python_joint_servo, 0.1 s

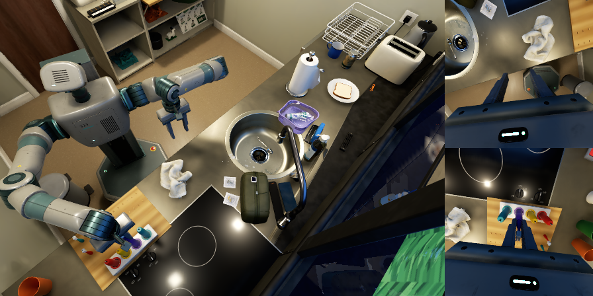R joints 119 8 -105 52 -61 99 -152, 715 -64 1083, 1 0 -100, 25 -97 0, 14. L joints 133 59 -88 121 125 -108 73, 406 311 1118, 9 1 -100, 8 -100 0, 60. Torso joints 556. Base. Camera 996 142 2065, -39 27 -88, 51 86 4
right.servo_j([2.074, 0.140, -1.834, 0.908, -1.071, 1.729, -2.656])
right.gripper.move(0.014)
left.servo_j([2.323, 1.025, -1.543, 2.112, 2.188, -1.891, 1.275])
left.gripper.move(0.060)
torso.move(0.556)
base.move(0.000, 0.000, 0.000)

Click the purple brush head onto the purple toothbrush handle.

right.servo_j([2.072, 0.135, -1.833, 0.895, -1.068, 1.742, -2.662])
right.gripper.move(0.032)
left.servo_j([2.328, 1.025, -1.541, 2.111, 2.192, -1.894, 1.276])
